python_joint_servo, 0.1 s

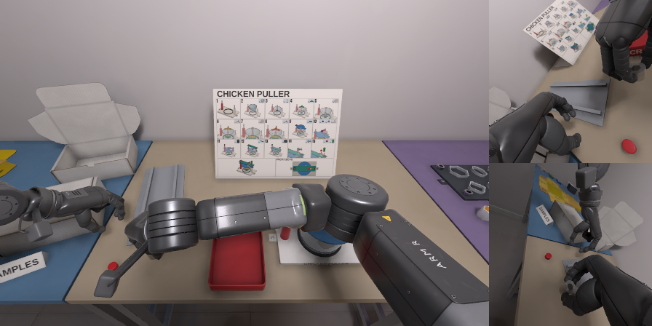R joints 76 -7 -88 103 -135 71 -128, 289 239 85, 3 5 -100, 49 87 6, 18, tips 15 30 124, 24 64 125, 6 63 125, -10 41 57, -22 41 51. L joints 76 98 -89 120 92 -38 -11, 360 387 74, 4 -2 -100, -86 50 -5, 31, tips 15 -24 124, 23 -70 125, 6 -70 125, -10 -40 66, -22 -39 60. Torso joints 327. Base. Camera 84 12 546, 75 6 -66, 8 -100 0
right.servo_j([1.320, -0.122, -1.536, 1.804, -2.357, 1.233, -2.236])
right.gripper.move(0.018)
right.move_thumb(0.015, 0.030, 0.124)
right.move_index(0.024, 0.064, 0.125)
right.move_middle(0.006, 0.063, 0.125)
right.move_ring(-0.010, 0.041, 0.057)
right.move_little(-0.022, 0.041, 0.051)
left.servo_j([1.326, 1.711, -1.549, 2.103, 1.604, -0.658, -0.196])
left.gripper.move(0.031)
left.move_thumb(0.015, -0.024, 0.124)
left.move_index(0.023, -0.070, 0.125)
left.move_middle(0.006, -0.070, 0.125)
left.move_ring(-0.010, -0.040, 0.066)
left.move_little(-0.022, -0.039, 0.060)
torso.move(0.327)
base.move(0.000, 0.000, 0.000)

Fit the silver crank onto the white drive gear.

right.servo_j([1.395, 0.021, -1.494, 1.978, -2.318, 1.331, -2.111])
right.gripper.move(0.004)
right.move_thumb(0.017, 0.049, 0.118)
right.move_index(0.022, 0.053, 0.122)
right.move_middle(0.006, 0.053, 0.121)
right.move_ring(-0.011, 0.042, 0.056)
right.move_little(-0.021, 0.041, 0.052)
left.servo_j([1.327, 1.712, -1.549, 2.103, 1.605, -0.659, -0.197])
left.move_little(-0.021, -0.039, 0.060)
